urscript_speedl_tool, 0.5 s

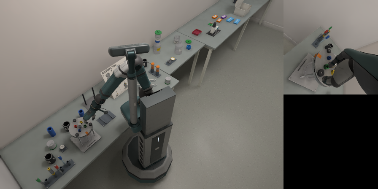R -386 1254 813, -10 98 17, -81 2 -59, 19, tips 15 23 124, 16 70 125, 6 43 74. Base. Camera 1502, 0 76 65, 100 0 0

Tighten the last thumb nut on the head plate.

speedl(in_tool([0.006, 0.005, 0.037, -0.21, -0.46, -0.46]), a=5)
rq_move(205)
set_thumb([0.000, 0.000, 0.000])
set_index([0.000, 0.000, 0.000])
set_middle([0.000, 0.000, 0.000])
set_base([0.000, 0.000, 0.000])
